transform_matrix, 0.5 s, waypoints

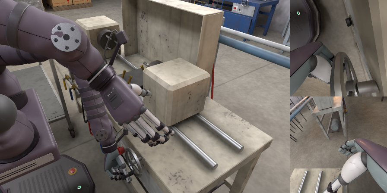R 419 -467 972, 73 4 -68, -19 -95 -25, 114, tips 15 -24 137, 21 109 141, 4 109 141, -13 110 136, -28 111 118. L 397 -321 511, 17 -89 -41, 24 -37 90, 0, tips 7 -41 136, 17 -37 135, 7 -36 71, -9 -34 63, -22 -33 57. Camera 176 -791 1301, 44 69 -57, 84 -54 0
right matrix: 0.658 -0.185 0.730 0.419 -0.311 -0.950 0.039 -0.467 0.686 -0.252 -0.683 0.972; gripper: 0.114; thumb: 0.015 -0.024 0.137; index: 0.021 0.109 0.141; middle: 0.004 0.109 0.141; ring: -0.013 0.110 0.136; little: -0.028 0.111 0.118
left matrix: 0.956 0.239 0.172 0.397 0.253 -0.369 -0.894 -0.321 -0.151 0.898 -0.413 0.511; gripper: 0.000; thumb: 0.007 -0.041 0.136; index: 0.017 -0.037 0.135; middle: 0.007 -0.036 0.071; ring: -0.009 -0.034 0.063; little: -0.022 -0.033 0.057

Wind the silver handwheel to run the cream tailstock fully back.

right matrix: 0.658 -0.185 0.730 0.419 -0.310 -0.950 0.038 -0.466 0.686 -0.251 -0.683 0.972
left matrix: 0.957 0.234 0.172 0.395 0.249 -0.359 -0.899 -0.379 -0.148 0.904 -0.402 0.551; thumb: 0.020 -0.074 0.120; index: 0.022 -0.015 0.120; middle: 0.007 -0.037 0.066; ring: -0.009 -0.035 0.058; little: -0.023 -0.034 0.052
